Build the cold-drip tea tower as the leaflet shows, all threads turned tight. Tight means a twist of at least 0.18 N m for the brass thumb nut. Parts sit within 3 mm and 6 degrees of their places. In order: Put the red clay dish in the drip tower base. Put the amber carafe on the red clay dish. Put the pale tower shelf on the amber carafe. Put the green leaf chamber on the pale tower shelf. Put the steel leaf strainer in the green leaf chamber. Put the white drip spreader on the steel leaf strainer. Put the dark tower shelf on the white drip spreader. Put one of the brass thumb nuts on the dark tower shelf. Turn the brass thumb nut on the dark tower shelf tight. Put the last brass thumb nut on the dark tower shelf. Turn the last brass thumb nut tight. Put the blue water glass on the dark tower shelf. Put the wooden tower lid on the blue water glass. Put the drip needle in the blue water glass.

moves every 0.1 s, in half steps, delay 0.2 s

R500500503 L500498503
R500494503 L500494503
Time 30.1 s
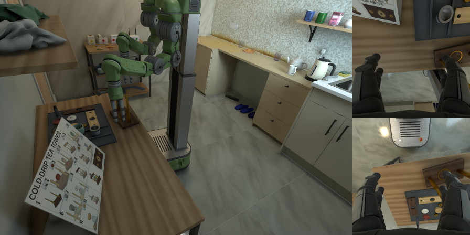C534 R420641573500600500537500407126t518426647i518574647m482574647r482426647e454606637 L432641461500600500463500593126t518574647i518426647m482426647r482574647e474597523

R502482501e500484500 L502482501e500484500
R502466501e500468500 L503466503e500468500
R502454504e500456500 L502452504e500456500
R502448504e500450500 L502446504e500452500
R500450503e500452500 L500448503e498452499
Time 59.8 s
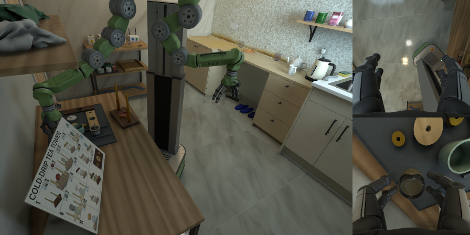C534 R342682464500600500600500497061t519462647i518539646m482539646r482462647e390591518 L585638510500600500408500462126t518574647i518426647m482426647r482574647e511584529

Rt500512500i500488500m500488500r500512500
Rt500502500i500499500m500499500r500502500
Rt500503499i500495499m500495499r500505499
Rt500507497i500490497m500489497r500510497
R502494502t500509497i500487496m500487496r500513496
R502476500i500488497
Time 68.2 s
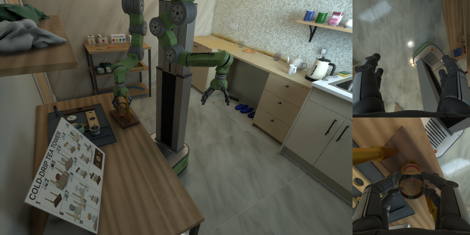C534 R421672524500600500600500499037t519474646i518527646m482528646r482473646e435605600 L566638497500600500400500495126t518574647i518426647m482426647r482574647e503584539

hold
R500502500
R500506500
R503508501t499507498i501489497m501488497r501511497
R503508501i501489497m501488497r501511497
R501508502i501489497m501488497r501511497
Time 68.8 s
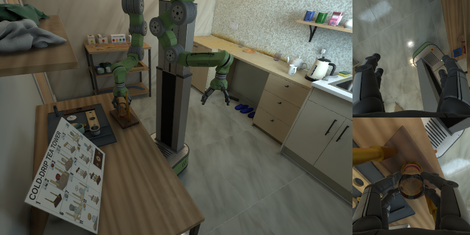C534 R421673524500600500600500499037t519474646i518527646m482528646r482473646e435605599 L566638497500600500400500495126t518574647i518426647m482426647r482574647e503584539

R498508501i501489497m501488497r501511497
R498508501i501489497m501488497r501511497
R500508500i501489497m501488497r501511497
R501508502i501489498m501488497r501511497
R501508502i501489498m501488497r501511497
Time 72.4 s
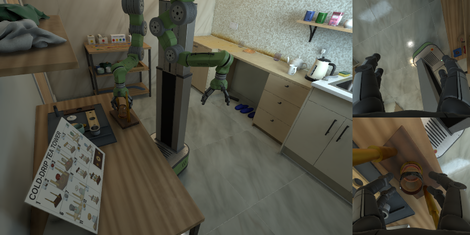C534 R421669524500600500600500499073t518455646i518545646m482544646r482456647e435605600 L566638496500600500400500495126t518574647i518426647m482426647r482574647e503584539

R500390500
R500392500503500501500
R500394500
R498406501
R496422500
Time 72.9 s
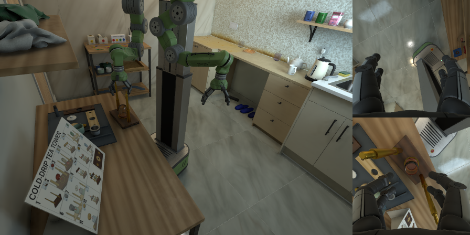C534 R421641524499600500600501499073t518455646i518545646m482544646r482456647e435597598 L566638497500600500400500495126t518574647i518426647m482426647r482574647e503584539

R481436497502498499500
R462444492502496499500
R439458488500492500500
R420476485500486500500
R409500483500480500500e479474465 Le500502500
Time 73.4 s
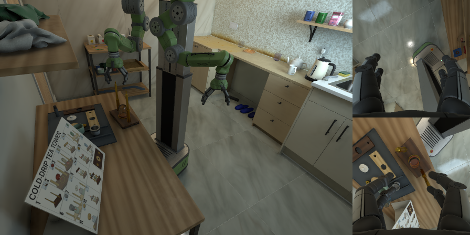C534 R413624522500600500600500502073t518455646i518545646m482544646r482456647e433586592 L566638497500600500400500495126t518574647i518426647m482426647r482574647e503584539

R404524483501476502500
R408548486499476503500
R413566488499474503500
R422578493499474503500
R432588497499474503500
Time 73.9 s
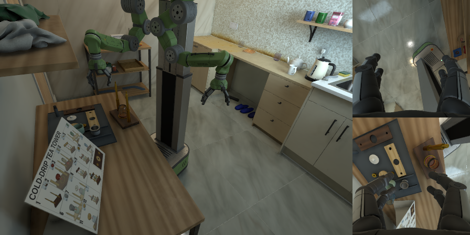C534 R389632518500600501597499523073t518455646i518545646m482544646r482456647e426586583 L566638496500600500400500495126t518574647i518426647m482426647r482574647e503584539

R439592503498474501500
R444594510498474501500
R450588514497478503500
R456580514497486503500
R468564511499492503500
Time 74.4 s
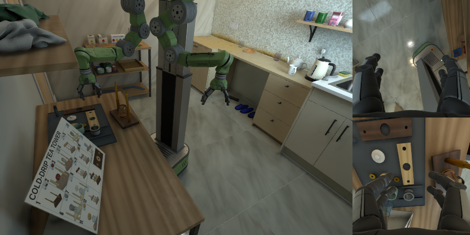C534 R372656519501600501589499545073t518455646i518545646m482544646r482456647e420593579 L566638496500600500400500495126t518574647i518426647m482426647r482574647e503584539

R479546511499496503500
R488526507
hold
hold
hold
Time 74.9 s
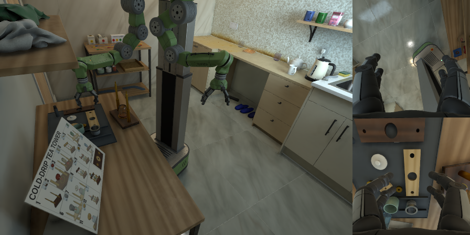C534 R366667521500600501587500548073t518455646i518545646m482544646r482456647e418596578 L566638496500600500400500495126t518574647i518426647m482426647r482574647e503584539

hold
hold
R503500501
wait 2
R501502502
R503516503
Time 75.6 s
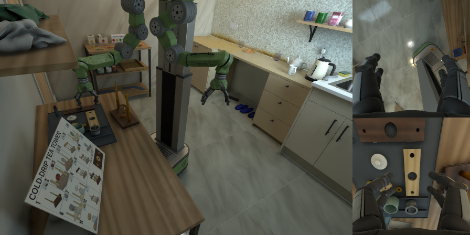C534 R367667521499600500587500548073t518455646i518545646m482544646r482456647e418596578 L566638496500600500400500495126t518574647i518426647m482426647r482574647e503584539

R504534505499502498500
R504554505
R503568503
R501568502498502501500
R501560502
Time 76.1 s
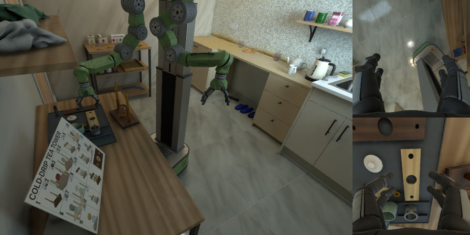C534 R368678521500600501588499548073t518455646i518545646m482544646r482456647e417598577 L566638496500600500400500495126t518574647i518426647m482426647r482574647e503584539

R501544502
R503532501
R503524501
R501520502
R501512502
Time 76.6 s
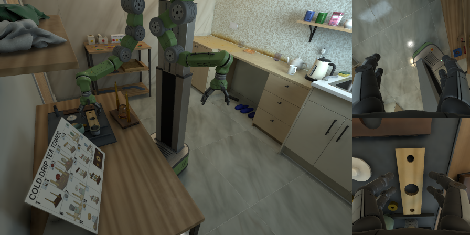C534 R368690521500600500588500547073t518455646i518545646m482544646r482456647e415601575 L566638496500600500400500495126t518574647i518426647m482426647r482574647e503584539

hold
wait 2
Rt500506500i500494500m500494500r500506500
Rt500512500i500488500m500488500r500511500
Rt500512500i500488500m500488500r500512500
Rt500511500i500488500m500488500r500512500
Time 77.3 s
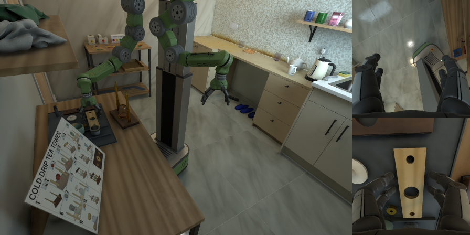C534 R368692521500600500588500547068t518458646i518542646m482542646r482458647e415601575 L566638496500600500400500495126t518574647i518426647m482426647r482574647e503584539

Rt500505499i500491499m500491499r500509499
Rt500515496i500477494m500477494r500522494
Rt500524493i500464488m500464488r500535488
Rt500525492i500464487m500464487r500535487
R501488502r500535488
R501468502i500465488
R504444500
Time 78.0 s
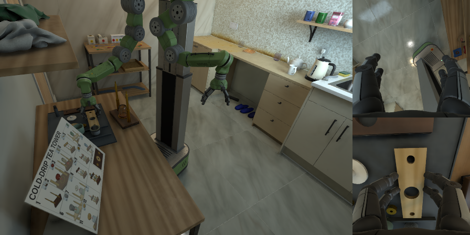C534 R368692521500600500588500547052t518466646i518534646m482534646r482466646e415601575 L566638496500600500400500495126t518574647i518426647m482426647r482574647e503584539

R511422500500498500500
R518408497
R528402495502496499500
R539404495502494499500
R546406492501494497500
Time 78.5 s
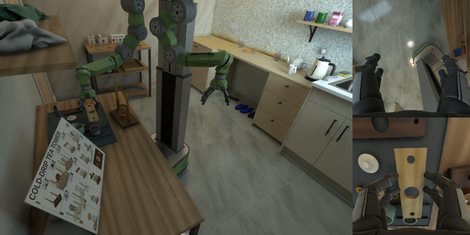C534 R370673521499600499588501548051t518467646i518534646m482534646r482466646e420598580 L566638497500600500400500495126t518574647i518426647m482426647r482574647e503584539

R552410494501494497500
R554410495502494499500
R558410498502492499500
R558412505500492500500
R563416511499494498500
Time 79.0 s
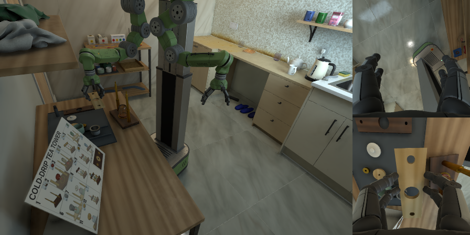C534 R383648519499600500585501553051t518467646i518534646m482534646r482466646e426592583 L566638496500600500400500495126t518574647i518426647m482426647r482574647e503584539

R568422518501494497500
R571436525502494499500
R577454529502494499500
R578474533501494497500
R574492533
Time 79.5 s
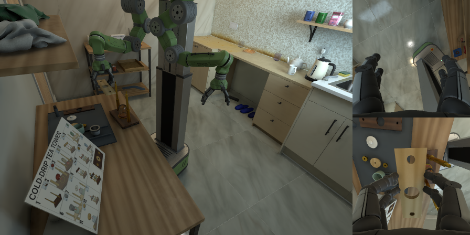C534 R401628523499600499582502558051t518467646i518534646m482534646r482466646e433585592 L566638496500600500400500495126t518574647i518426647m482426647r482574647e503584539

R559504528
R541510522502498499500
R525510514
hold
R503500501501500497500
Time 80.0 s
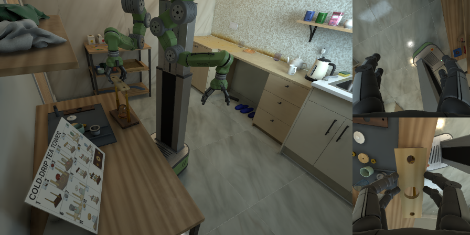C534 R416627530499600500580501560051t518467646i518534646m482534646r482466646e436586602 L566638497500600500400500495126t518574647i518426647m482426647r482574647e503584539

hold
hold
R501518502
R501534502500498500500
R500536500
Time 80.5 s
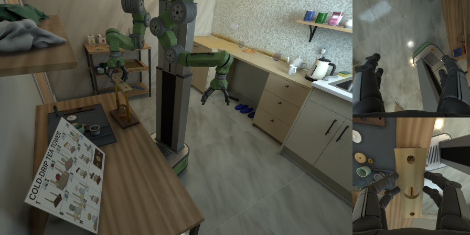C534 R417628530500600500580500560051t518467646i518534646m482534646r482466646e436586602 L566638497500600500400500495126t518574647i518426647m482426647r482574647e503584539

R498528501
R499516503498500501500
hold
hold
hold
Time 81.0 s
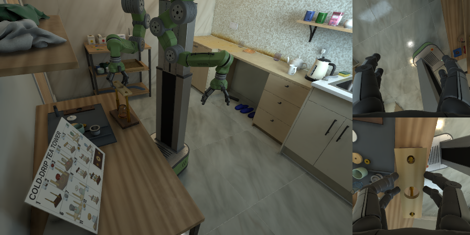C534 R417635530500600500579500561051t518467646i518534646m482534646r482466646e436590603 L566638497500600500400500495126t518574647i518426647m482426647r482574647e503584539

hold
hold
R500502500
R500506500
R499508503
R499510503
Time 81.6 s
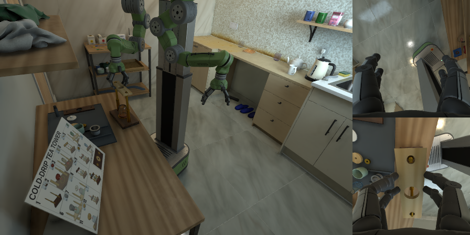C534 R417636530500600500579500561051t518467646i518534646m482534646r482466646e436590603 L566638497500600500400500495126t518574647i518426647m482426647r482574647e503584539

R500508500
hold
R501500502
hold
hold
R498500501
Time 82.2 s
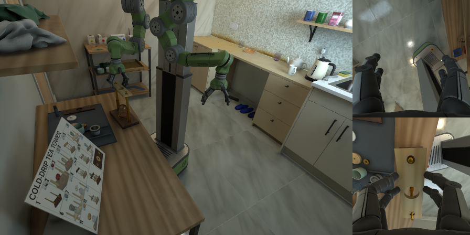C534 R417638530500600500579500561051t518467646i518534646m482534646r482466646e436591603 L566638497500600500400500495126t518574647i518426647m482426647r482574647e503584539

R498506501
R500510500500498500500
R500510500
R499510503
R499510503
R501510502
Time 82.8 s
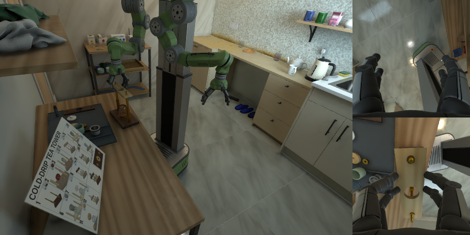C534 R417640530500600500579500562051t518467646i518534646m482534646r482466646e436592603 L566638497500600500400500495126t518574647i518426647m482426647r482574647e503584539

R500510500
R500510500
R501508502
R501508502
R500510500
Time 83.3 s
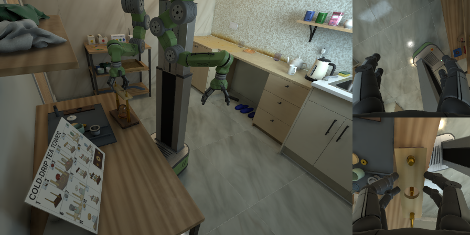C534 R417643530500600500579500561051t518467646i518534646m482534646r482466646e436593603 L566638497500600500400500495126t518574647i518426647m482426647r482574647e503584539

R500512500
R499510503
R499510503
R501510502
R500510500
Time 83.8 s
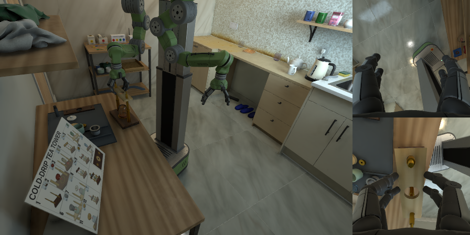C534 R417646530500600500579500561051t518467646i518534646m482534646r482466646e436594604 L566638497500600500400500495126t518574647i518426647m482426647r482574647e503584539

R500508500
R501510502
R501510502
R500510500
R498510501
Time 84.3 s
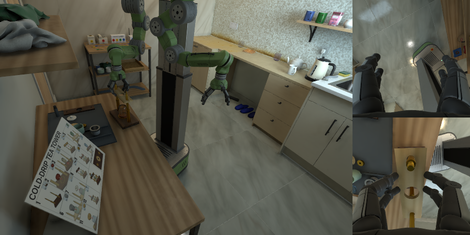C534 R417649530500600500579500561051t518467646i518534646m482534646r482466646e436596604 L566638497500600500400500495126t518574647i518426647m482426647r482574647e503584539

R499510503
R501510502
R500510500
R500510500
R501510502
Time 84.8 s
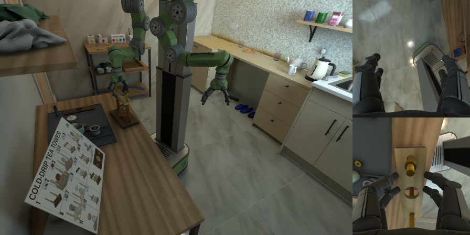C534 R417652530500600500579500561051t518467646i518534646m482534646r482466646e436597604 L566638497500600500400500495126t518574647i518426647m482426647r482574647e503584539

R501510502
R500510500
R500510500
R501510502
R499510503
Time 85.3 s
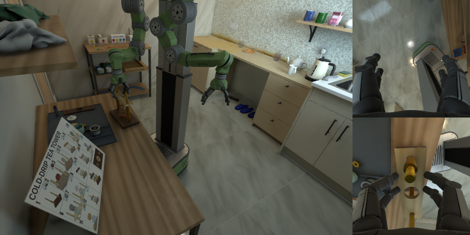C534 R417655530499600500579500561051t518467646i518534646m482534646r482466646e437598604 L566638497500600500400500495126t518574647i518426647m482426647r482574647e503584539

R498508501
R500508500
R501510502
R501510502
R500510500
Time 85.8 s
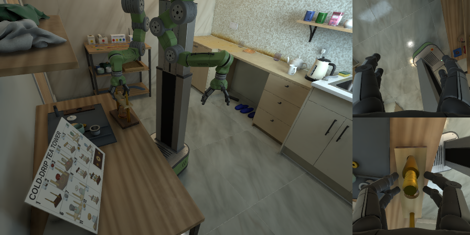C534 R417657530499600500579500561051t518467646i518534646m482534646r482466646e437598604 L566638497500600500400500495126t518574647i518426647m482426647r482574647e503584539

R500510500
R501510502
R499510503
R499510503
R500510500
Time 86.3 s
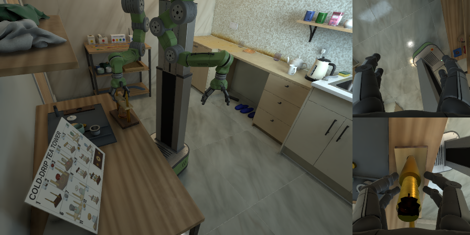C534 R417660530500600500579500561051t518467646i518534646m482534646r482466646e437599604 L566638497500600500400500495126t518574647i518426647m482426647r482574647e503584539

R500510500
R500510500
R501510502
R501510502
R499508503
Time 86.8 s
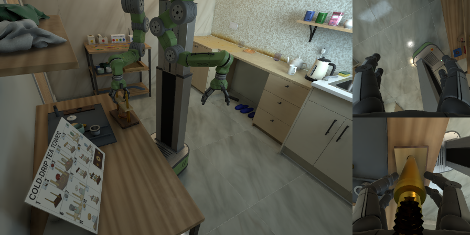C534 R417663530500600500579500561051t518467646i518534646m482534646r482466646e437600604 L566638497500600500400500495126t518574647i518426647m482426647r482574647e503584539

R500500500
hold
R498500501
hold
hold
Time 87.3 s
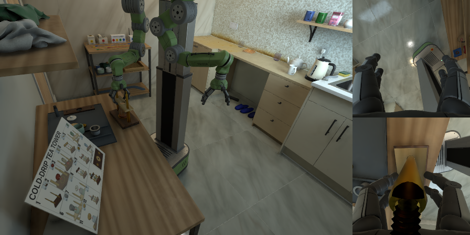C534 R417664530500600500579500562051t518467646i518534646m482534646r482466646e437600604 L566638497500600500400500495126t518574647i518426647m482426647r482574647e503584539

hold
Rt500520495i500469491m500469491r500530491
Rt500509499i500487498m500487498r500513498
Rt500499500i500500501m500500501r500500501
Ri500501500m500501500r500499500
Rt500499500i500501500m500501500r500499500
Rt500498499i500502499m500501499r500498499
Rt500496500i500504500m500504500r500496500
Rt500491500i500509500m500510500r500491500
Ri500507500m500508500
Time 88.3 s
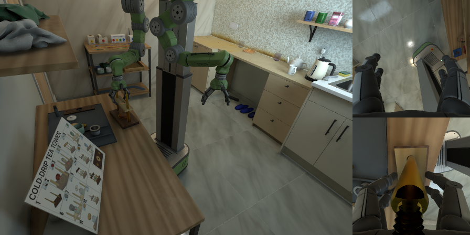C534 R417664530500600500579500561058t518463646i518537646m482537646r482463646e437600604 L566638497500600500400500495126t518574647i518426647m482426647r482574647e503584539

hold
Rr500498500
hold
R501498502
R501484502
R501462502
